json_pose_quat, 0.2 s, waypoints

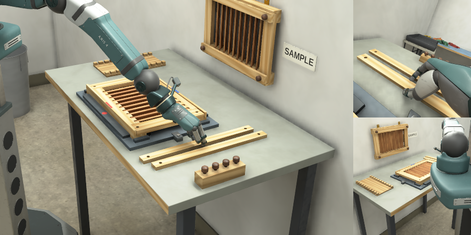R -86 -766 5, 28 -32 -90, -65 -76 6, 13, tips 15 27 125, 15 67 125, 7 44 71. Base. Camera -1390 -968 763, 87 18 -46, 21 -98 1
{"arm": {"position": [-0.086, -0.766, 0.005], "rotation": [0.104, 0.917, -0.333, 0.192], "gripper": 0.013, "thumb": [0.015, 0.027, 0.125], "index": [0.015, 0.067, 0.125], "middle": [0.007, 0.044, 0.071]}, "base": [0.000, 0.000, 0.000]}

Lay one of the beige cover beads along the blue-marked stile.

{"arm": {"position": [-0.085, -0.766, 0.005], "gripper": 0.000, "thumb": [0.015, 0.031, 0.124], "index": [0.015, 0.064, 0.124], "middle": [0.007, 0.044, 0.067]}, "base": [0.000, 0.000, 0.001]}
